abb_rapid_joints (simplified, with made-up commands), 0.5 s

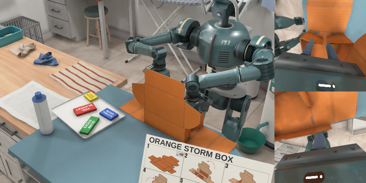R joints 76 46 -69 120 -95 101 -106, 390 -162 113, 5 4 -100, -4 -100 -4, 0. L joints 107 24 -113 88 -68 80 -44, 468 103 96, -12 2 -99, 97 -21 -12, 43. Torso joints 476. Base. Camera 1574 720 1086, -63 -55 -55, -64 77 -4
T_ROB_R: MoveAbsJ [75.8,46.2,-68.7,120.3,-95.2,101.4,-106.1], v10, fine, tool0;
T_ROB_R: g_MoveTo 0.0;
T_ROB_L: MoveAbsJ [106.7,24.2,-112.6,88.4,-68.5,80.3,-44.1], v10, fine, tool0;
T_ROB_L: g_MoveTo 43.3;
Set_torso [476.3];
Set_base [0.0,0.0,0.0];

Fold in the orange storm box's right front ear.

T_ROB_R: MoveAbsJ [72.5,47.5,-71.0,114.9,-97.9,99.8,-112.9], v100, fine, tool0;
T_ROB_L: MoveAbsJ [105.2,24.3,-113.7,88.7,-70.4,77.9,-43.9], v20, fine, tool0;
T_ROB_L: g_MoveTo 42.5;
Set_torso [475.2];
Set_base [0.0,0.1,0.0];
